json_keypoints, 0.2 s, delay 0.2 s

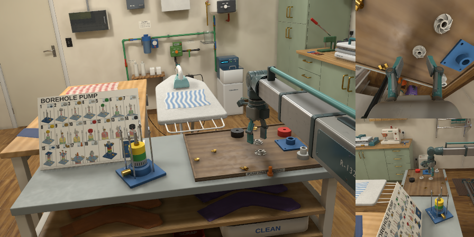R 851 -4 78, 0 0 -100, 45 -89 0, 57. Camera -205 356 581, 94 -5 -35, -9 -99 -8
{"arm": {"points": [851.2, -4.2, 197.7, 833.5, 30.4, 77.8, 868.2, -38.2, 77.6]}}

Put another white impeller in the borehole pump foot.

{"arm": {"points": [852.6, -20.5, 190.9, 835.0, 13.5, 70.8, 869.6, -55.0, 70.9]}}
